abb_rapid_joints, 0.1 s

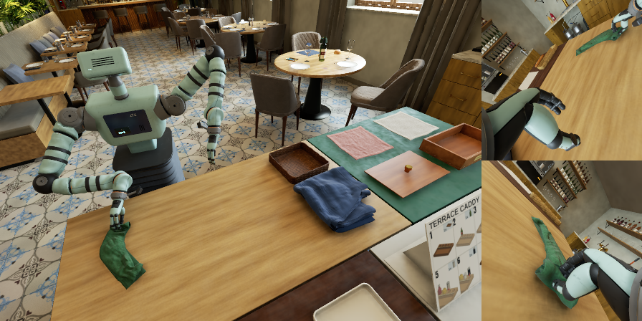R joints 59 36 -85 115 44 -128 154, 455 -97 16, 35 -10 -93, 90 -26 36, 4, tips 13 34 102, 17 51 105, 3 51 105. L joints 27 136 -50 143 72 -10 46, 324 362 181, 0 0 -100, -96 29 0, 48, tips 12 -9 105, 18 -70 105, 4 -70 105. Torso joints 243. Base. Camera 1218 313 853, -77 16 -62, 25 97 -6
T_ROB_R: MoveAbsJ [58.6,35.8,-84.8,115.0,43.6,-127.7,154.4], vmax, fine, tool0;
T_ROB_R: g_MoveTo 3.9;
T_ROB_R: Set_thumb [13.3,34.3,101.8];
T_ROB_R: Set_index [16.9,50.5,104.6];
T_ROB_R: Set_middle [3.0,51.1,104.7];
T_ROB_L: MoveAbsJ [27.3,136.5,-49.7,143.3,72.1,-10.0,45.8], vmax, fine, tool0;
T_ROB_L: g_MoveTo 48.2;
T_ROB_L: Set_thumb [12.2,-8.9,104.5];
T_ROB_L: Set_index [17.7,-69.6,105.2];
T_ROB_L: Set_middle [3.6,-69.9,105.3];
Set_torso [243.3];
Set_base [0.0,0.0,0.0];

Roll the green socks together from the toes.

T_ROB_R: MoveAbsJ [58.7,35.9,-85.1,114.5,43.1,-126.7,154.1], vmax, fine, tool0;
T_ROB_R: g_MoveTo 0.0;
T_ROB_R: Set_thumb [17.3,63.3,84.8];
T_ROB_R: Set_index [16.5,27.6,93.3];
T_ROB_R: Set_middle [4.0,38.1,98.7];
T_ROB_L: MoveAbsJ [27.2,136.5,-49.5,143.3,72.2,-10.0,45.8], vmax, fine, tool0;
T_ROB_L: g_MoveTo 48.5;
T_ROB_L: Set_thumb [12.3,-8.7,104.5];
T_ROB_L: Set_index [17.7,-70.3,105.2];
T_ROB_L: Set_middle [3.7,-69.4,105.3];
Set_base [0.0,0.2,0.0];
